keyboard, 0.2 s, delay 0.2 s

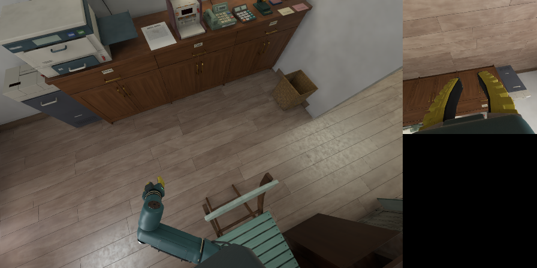R -235 723 20, -28 84 46, -86 0 -51, 36. Base. Camera 1492, 0 93 36, 100 0 0

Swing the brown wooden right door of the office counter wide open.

> x1 B 65 -6 0.8
